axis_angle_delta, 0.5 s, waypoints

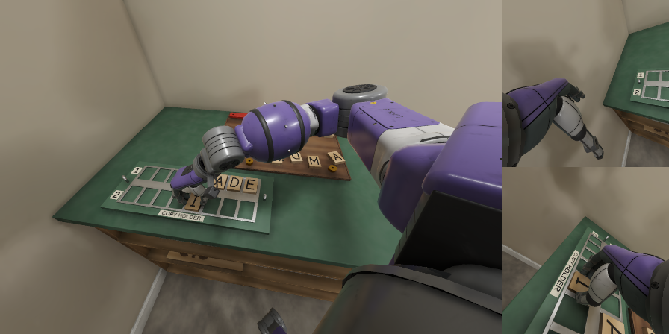R 450 -92 36, 0 1 -100, 77 63 1, 35, tips 15 22 124, 24 71 126, 6 72 125, -11 43 56. L 525 251 247, 0 0 -100, -100 0 0, 96, tips 15 12 123, 21 -106 124, 4 -106 125, -13 -107 122. Base. Head -40 47. Camera 153 -51 447, 52 -44 -73, -64 -76 0

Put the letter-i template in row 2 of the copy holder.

right position: 0.0 -0.1 0.6; rotation: 0.11 -0.49 -0.87 0.1; gripper: 3.9; thumb: 0.0 -0.3 0.0; index: 0.0 0.3 0.0; middle: 0.0 0.3 0.0; ring: 0.0 0.0 0.0
left position: 0.0 0.0 0.0
base: 0.0 0.0 0.0
